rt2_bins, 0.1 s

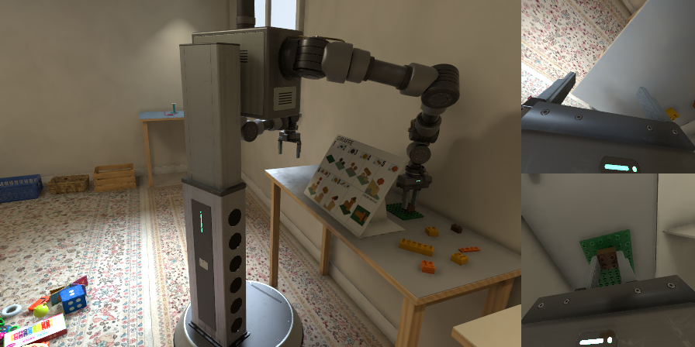R 434 -497 45, 0 0 -100, -86 52 0, 30. L 589 194 89, 0 0 -100, 0 -100 0, 110. Base. Camera -809 -823 551, 71 62 -32, 66 -75 1

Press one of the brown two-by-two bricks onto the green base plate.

0 128 128 127 128 128 128 207 128 128 128 128 128 128 0 128 128 128
